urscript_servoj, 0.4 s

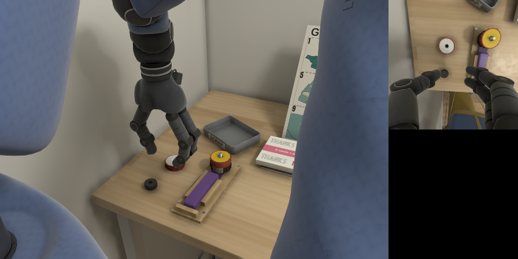R joints 142 -7 -109 113 -44 37 -64, 460 269 93, 0 0 -100, 20 -98 0, 54, tips 0 -39 176, 15 38 178, -15 38 178. Torso joints 457. Camera 33 -228 553, 61 58 -53, 66 -75 -6
servoj([2.4813, -0.1194, -1.8960, 1.9760, -0.7635, 0.6529, -1.1228])
rq_move(164)
set_thumb([0.000, -0.039, 0.176])
set_index([0.015, 0.038, 0.178])
set_middle([-0.015, 0.038, 0.178])
set_torso([0.457])

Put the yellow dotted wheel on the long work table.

servoj([2.4670, -0.0443, -2.0109, 1.9427, -0.7758, 0.6694, -1.2845])
set_middle([-0.015, 0.039, 0.178])
